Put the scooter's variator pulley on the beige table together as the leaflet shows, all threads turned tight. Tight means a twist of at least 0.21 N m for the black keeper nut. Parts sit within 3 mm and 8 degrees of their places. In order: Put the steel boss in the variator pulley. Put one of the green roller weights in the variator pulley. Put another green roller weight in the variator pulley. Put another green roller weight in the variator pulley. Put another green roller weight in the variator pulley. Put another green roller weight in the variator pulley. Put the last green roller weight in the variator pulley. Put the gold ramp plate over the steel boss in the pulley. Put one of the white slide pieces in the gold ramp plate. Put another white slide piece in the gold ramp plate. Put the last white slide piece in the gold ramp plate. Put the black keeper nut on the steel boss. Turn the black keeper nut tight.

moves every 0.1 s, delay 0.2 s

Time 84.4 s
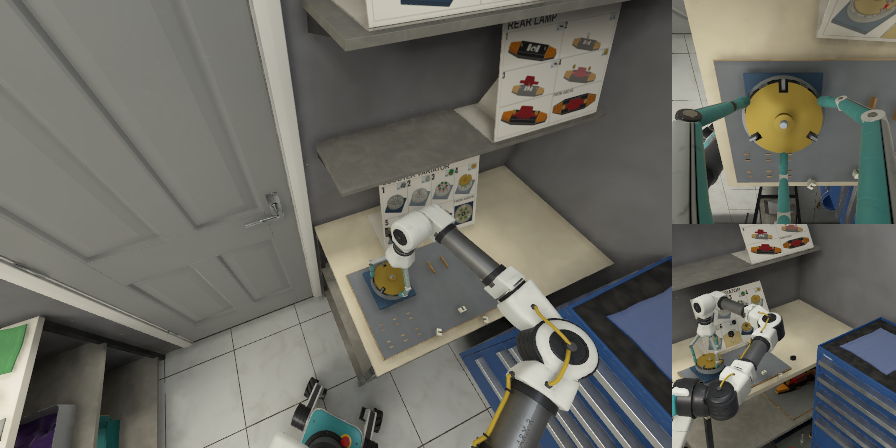C555 R549711341501600500599499485115t500436700i555532700m445531700e604637272

hold
R499499499t500507500i491494500m509495500
Rt500499500i500500501m500500501
Ri501500500m499500500
Rt500499500i501501500m499501500
Rt500498500i501501500m498501500
Rt500497500i502501500m498501500
Rt500495500i504502500m496502500
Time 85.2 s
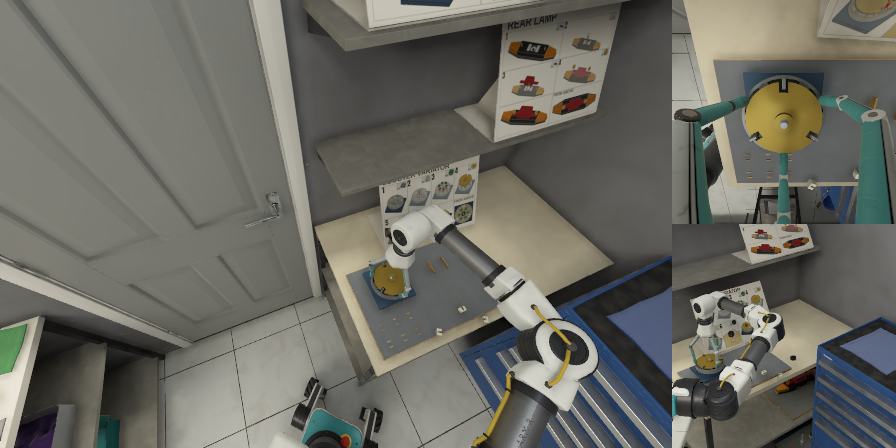C555 R549711341501600500599499485121t500433699i558533700m442533700e604638272

hold
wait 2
R498493500
R498483500
R498479500m500501499
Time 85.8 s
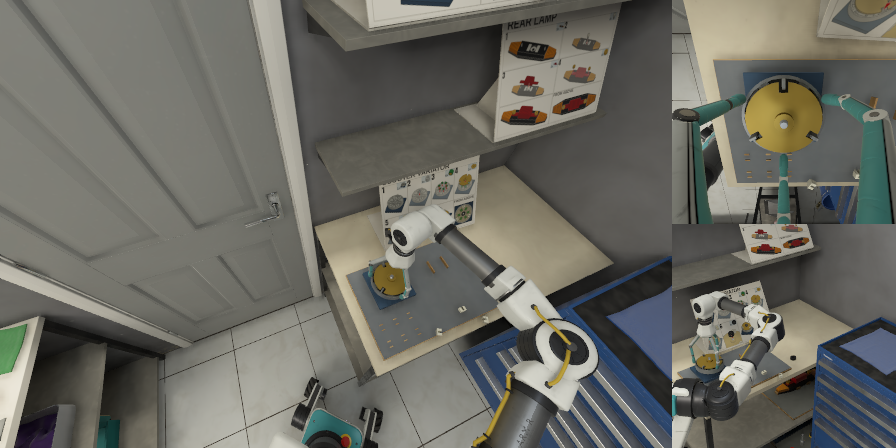C555 R549711341501600500599499485128t500429699i561535700m439535700e604637272

R499483499
hold
hold
hold
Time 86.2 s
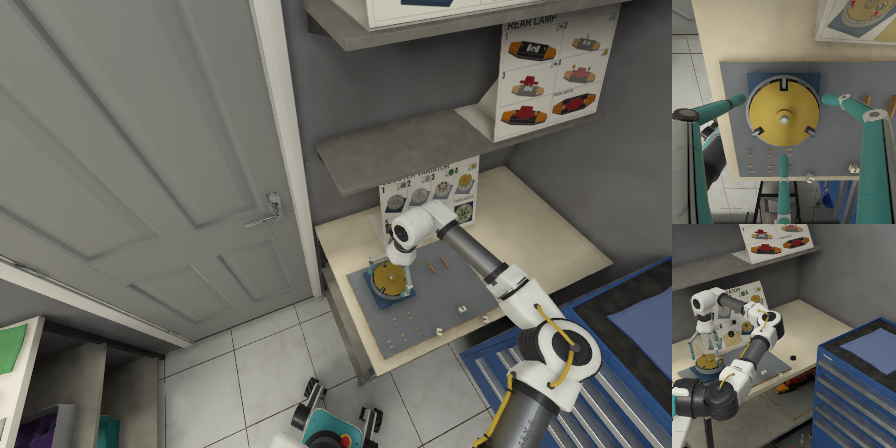C555 R549706341501600500599499485129t500429699i561535700m439535699e604635272

hold
R503495494t500506500i496498499m506496500e504496495
R509491487t500511500i492495499m511494500
R519490474t500512500i490494500m511493501
R528492463t500512500i489494500m511493500
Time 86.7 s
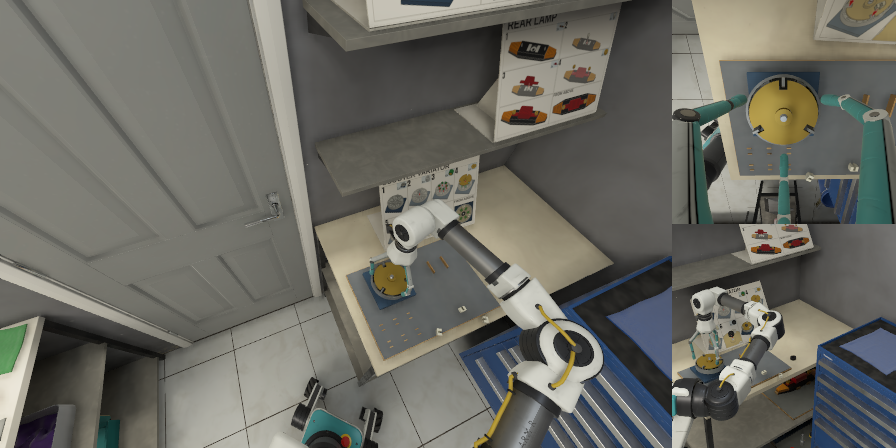C555 R550705340501600500599499485116t500436699i556533699m445532699e605634270

R536496454t500512500i489494500m511494500
R540498449t500512500i489494500m510494500
R542499447499499500500t500512500i489494500m511494500
R543499446t500512500i490494500m510494500e538506443
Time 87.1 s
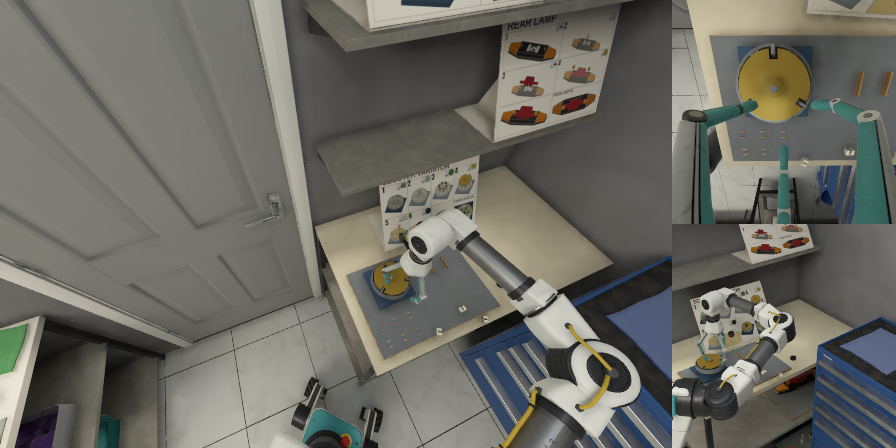C555 R560704328501600501599499485083t500452699i542525699m459523699e616634258

R543499446t500512500i490494500m510494500e535508441
R542502446t500512500i490494500m510494500e532510439
R536515452t500512500i490494500m510494500e527515445
R529529460t500505500i491494500m504498500e521518454
